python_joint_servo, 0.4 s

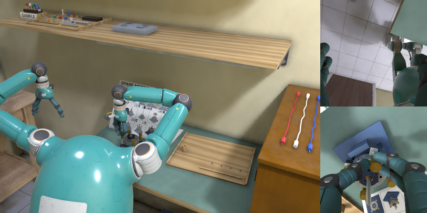R joints 130 51 -65 120 -67 95 -128, 357 -27 1003, 4 3 -100, 66 75 5, 7, tips 0 -13 145, 12 8 146, -12 14 146. L joints 124 109 -53 122 -51 115 -37, 320 341 1094, 0 0 -100, 0 -100 0, 126, tips 0 75 145, 12 -74 147, -12 -74 147. Torso joints 377. Camera -834 -500 1815, 86 20 -46, 22 -98 0
right.servo_j([2.270, 0.899, -1.138, 2.096, -1.176, 1.650, -2.230])
right.gripper.move(0.007)
right.move_thumb(0.000, -0.013, 0.145)
right.move_index(0.012, 0.008, 0.146)
right.move_middle(-0.012, 0.014, 0.146)
left.servo_j([2.166, 1.901, -0.933, 2.122, -0.894, 2.010, -0.650])
left.gripper.move(0.126)
left.move_thumb(0.000, 0.075, 0.145)
left.move_index(0.012, -0.074, 0.147)
left.move_middle(-0.012, -0.074, 0.147)
torso.move(0.377)

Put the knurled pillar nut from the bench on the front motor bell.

right.servo_j([2.260, 0.890, -1.145, 2.109, -1.191, 1.639, -2.217])
right.gripper.move(0.000)
right.move_thumb(0.000, -0.006, 0.142)
right.move_index(0.012, 0.006, 0.145)
right.move_middle(-0.012, 0.006, 0.143)
